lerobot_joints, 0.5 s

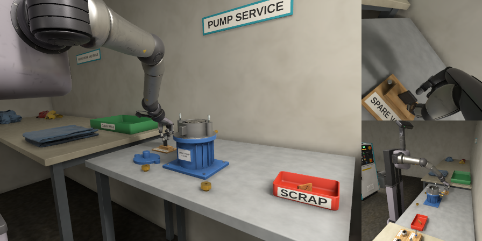R joints 89 -9 42 59 67 39 -86, 587 102 56, 0 0 -100, 100 3 0, 9, tips 13 24 104, 13 54 105, 6 37 62, -8 34 55. Torso joints 824. Base. Camera -114 -596 292, 75 64 -15, 64 -76 -5
{"j1.pos": 89.0, "j2.pos": -9.1, "j3.pos": 41.8, "j4.pos": 58.6, "j5.pos": 67.3, "j6.pos": 39.4, "j7.pos": -86.0, "grip.pos": 11, "thumb_x.pos": 12.8, "thumb_y.pos": 24.1, "thumb_z.pos": 104.3, "index_x.pos": 12.8, "index_y.pos": 54.3, "index_z.pos": 105.5, "middle_x.pos": 5.6, "middle_y.pos": 36.7, "middle_z.pos": 61.9, "ring_x.pos": -8.4, "ring_y.pos": 33.6, "ring_z.pos": 55.0, "t1.pos": 824.1, "forward.pos": 0.0, "left.pos": 0.0, "turn_left.pos": 0.0}

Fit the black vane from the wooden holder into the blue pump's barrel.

{"j1.pos": 87.9, "j2.pos": -9.6, "j3.pos": 41.5, "j4.pos": 57.3, "j5.pos": 67.0, "j6.pos": 39.0, "j7.pos": -86.0, "grip.pos": 11, "thumb_x.pos": 13.0, "thumb_y.pos": 24.2, "thumb_z.pos": 104.3, "index_x.pos": 12.7, "index_y.pos": 54.2, "index_z.pos": 105.5, "middle_x.pos": 5.5, "middle_y.pos": 36.6, "middle_z.pos": 61.9, "ring_x.pos": -8.5, "ring_y.pos": 33.7, "ring_z.pos": 54.6, "t1.pos": 824.1, "forward.pos": -0.2, "left.pos": -0.1, "turn_left.pos": 0.0}
